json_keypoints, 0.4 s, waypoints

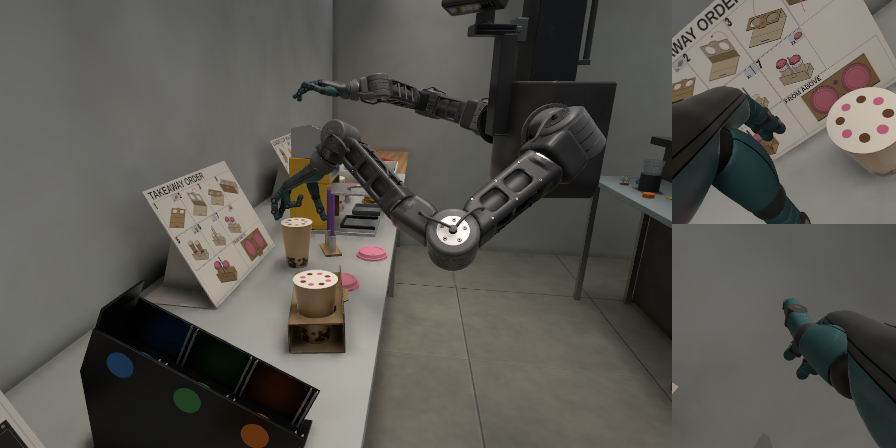R 600 -272 1174, 71 -3 -71, 70 -3 71, 0, tips 54 105 72, 21 103 125, 0 88 123, -14 103 122. L 603 94 933, -1 0 -100, -98 19 1, 96, tips 15 12 123, 23 -104 125, 6 -106 125, -10 -40 66. Camera 515 1173 1246, 0 -96 -30, -100 0 0
{"right": {"points": [514.7, -268.9, 1258.9, 592.6, -271.9, 1167.2, 606.7, -272.4, 1181.4], "thumb": [54.1, 105.0, 72.0], "index": [20.8, 102.6, 124.9], "middle": [0.0, 88.1, 122.8], "ring": [-13.6, 102.7, 121.6]}, "left": {"points": [603.8, 93.8, 1052.9, 545.8, 104.9, 933.3, 659.8, 83.3, 932.4], "thumb": [14.8, 12.1, 122.7], "index": [23.4, -104.5, 124.7], "middle": [6.0, -106.2, 125.1], "ring": [-9.8, -40.2, 65.7]}}

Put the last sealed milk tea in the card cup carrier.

{"right": {"points": [514.9, -269.1, 1259.2, 592.9, -272.0, 1167.5, 607.0, -272.5, 1181.7], "thumb": [54.9, 104.6, 72.6], "index": [20.5, 103.2, 125.3], "middle": [-0.3, 88.5, 122.3], "ring": [-13.0, 102.7, 121.6]}, "left": {"points": [621.2, -3.0, 1056.4, 563.2, 8.9, 936.9, 676.6, -15.2, 935.8], "thumb": [14.8, 12.8, 123.1], "index": [23.4, -105.6, 124.6], "middle": [6.0, -106.4, 125.1]}}
